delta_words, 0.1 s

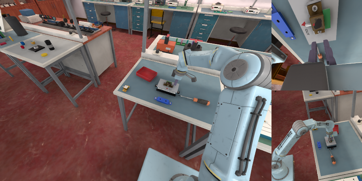R 277 506 520, -1 100 0, 43 0 90, 17. Camera 598, 0 75 67, 100 0 0

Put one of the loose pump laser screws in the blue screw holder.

R left 8 down 14 away 6 tipaway 0
